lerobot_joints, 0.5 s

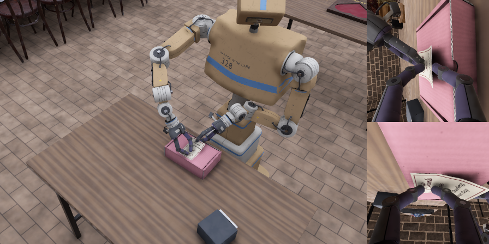R joints 78 12 -99 63 -44 18 -37, 458 -2 85, -1 62 -79, -100 -3 -1, 11, tips 0 -14 145, 0 14 146. L joints 10 10 -75 110 55 -44 8, 381 4 97, 81 -35 -46, -50 -1 -87, 11, tips 0 14 146, 0 -13 147. Torso joints 545. Base. Camera 1274 591 1282, -56 -43 -71, -64 77 3
{"right_j1.pos": 77.8, "right_j2.pos": 12.0, "right_j3.pos": -98.9, "right_j4.pos": 63.4, "right_j5.pos": -43.7, "right_j6.pos": 17.6, "right_j7.pos": -37.2, "right_grip.pos": 9, "right_thumb_x.pos": 0.0, "right_thumb_y.pos": -13.9, "right_thumb_z.pos": 145.4, "right_index_x.pos": 0.0, "right_index_y.pos": 13.8, "right_index_z.pos": 146.3, "left_j1.pos": 9.5, "left_j2.pos": 10.1, "left_j3.pos": -74.6, "left_j4.pos": 110.1, "left_j5.pos": 54.6, "left_j6.pos": -44.1, "left_j7.pos": 7.8, "left_grip.pos": 9, "left_thumb_x.pos": 0.0, "left_thumb_y.pos": 14.3, "left_thumb_z.pos": 146.1, "left_index_x.pos": 0.0, "left_index_y.pos": -13.1, "left_index_z.pos": 146.9, "t1.pos": 544.8, "forward.pos": 0.0, "left.pos": 0.0, "turn_left.pos": 0.0}

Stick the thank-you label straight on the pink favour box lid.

{"right_j1.pos": 77.5, "right_j2.pos": 11.6, "right_j3.pos": -99.4, "right_j4.pos": 62.5, "right_j5.pos": -43.8, "right_j6.pos": 17.8, "right_j7.pos": -37.3, "right_grip.pos": 21, "right_thumb_x.pos": 0.0, "right_thumb_y.pos": -25.2, "right_thumb_z.pos": 149.4, "right_index_x.pos": 0.0, "right_index_y.pos": 17.5, "right_index_z.pos": 147.5, "left_j1.pos": 8.8, "left_j2.pos": 10.0, "left_j3.pos": -75.1, "left_j4.pos": 110.8, "left_j5.pos": 55.9, "left_j6.pos": -43.7, "left_j7.pos": 6.3, "left_grip.pos": 8, "left_thumb_x.pos": 0.0, "left_thumb_y.pos": 14.5, "left_thumb_z.pos": 146.2, "left_index_x.pos": 0.0, "left_index_y.pos": -13.0, "left_index_z.pos": 146.4, "t1.pos": 544.5, "forward.pos": -0.1, "left.pos": 0.0, "turn_left.pos": 0.0}
